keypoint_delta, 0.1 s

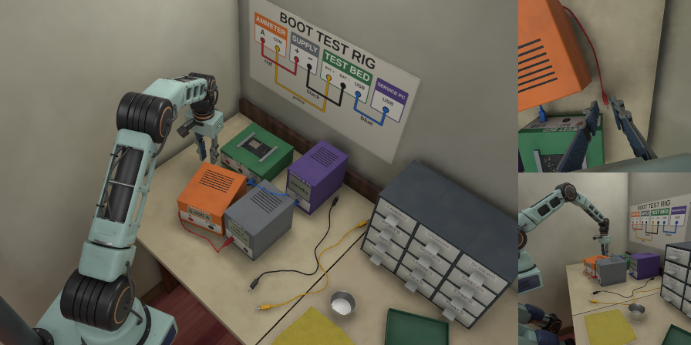R -151 1085 980, 0 100 0, -89 0 46, 28. Base. Camera 1902, 1 76 64, 100 -1 0

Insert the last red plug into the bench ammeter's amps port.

R500515500500501500500501500
